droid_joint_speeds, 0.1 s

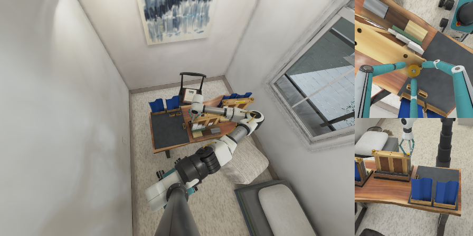R joints 33 86 -49 130 77 -80 -29, 389 -422 1008, 0 0 -100, 31 95 0, 44, tips 0 -28 199, 24 14 199, -25 14 199. Torso joints 509. Base. Camera 28 -44 2014, 39 -22 -89, -50 -86 0

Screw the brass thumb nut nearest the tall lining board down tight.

[-0.01, -0.01, 0.01, -0.01, 0.01, -0.02, -2.07, 0.75, 0.000, 0.000, 0.000, 0.000, 0.000, 0.000, 0.000, 0.000, 0.000, 0.000, 0.000, 0.000, 0.00]
